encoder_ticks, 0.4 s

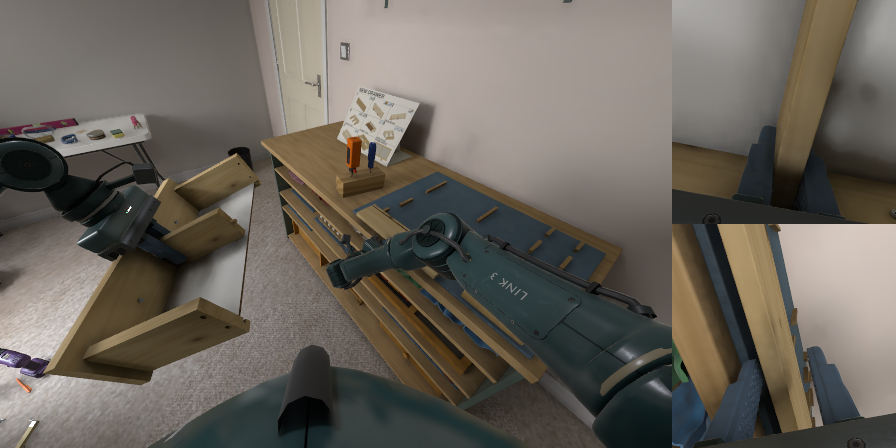R joints 72 -2 -141 54 -139 103 54, 568 -229 38, 49 -87 -9, 5 -7 100, 37. L joints 100 73 -97 113 111 -72 -48, 417 258 227, 7 -43 -90, -99 -10 -3, 14. Torso joints 466. Base. Head -5 42. Camera 113 -7 550, 74 -7 -67, -9 -100 0
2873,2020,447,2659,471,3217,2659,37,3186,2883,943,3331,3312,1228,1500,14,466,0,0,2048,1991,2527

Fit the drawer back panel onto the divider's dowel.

2880,2034,443,2661,468,3203,2657,37,3189,2885,946,3333,3315,1225,1500,0,466,0,0,2048,1989,2527
